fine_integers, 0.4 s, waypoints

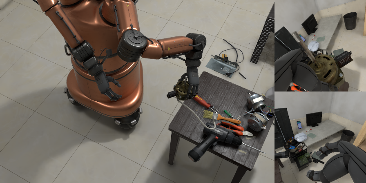R 377 338 337, -38 55 -74, 87 48 -9, 39, tips 13 13 104, 20 65 105, 5 65 105, -9 34 56. L 198 555 267, 27 -30 -92, -63 -78 7, 68, tips 13 1 105, 17 -80 106, 3 -80 105, -11 -80 102. Camera 1039 821 1460, -50 -30 -81, -48 88 -2
37686,33838,33746,-12830,-20784,-3811,3944,1259,1335,10420,1976,6542,10505,514,6536,10483,-853,3378,5583,19769,55485,26712,27376,-9477,5346,6759,1279,57,10458,1737,-7954,10569,279,-7970,10513,-1064,-8004,10217

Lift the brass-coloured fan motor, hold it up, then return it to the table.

34901,42558,36454,-10592,-22002,-2994,3993,1271,1309,10420,1974,6586,10509,510,6555,10488,-857,3358,5531,26225,52173,31750,26857,-10593,5417,5282,1580,-5343,9058,1731,-5275,10471,330,-6237,10365,-1062,-7005,10217
